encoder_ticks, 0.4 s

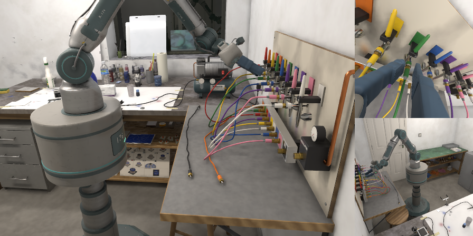R joints -21 31 110 60 -34 121, 722 131 1128, 85 -20 -48, -4 -95 31, 22. Torso joints 266. Base. Camera 543 -916 1363, -14 91 -38, 99 13 -4
1814,2401,3305,2733,1663,3430,22,266,0,0,2048

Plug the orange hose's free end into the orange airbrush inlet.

1798,2292,3417,2891,1593,3353,25,266,0,0,2048
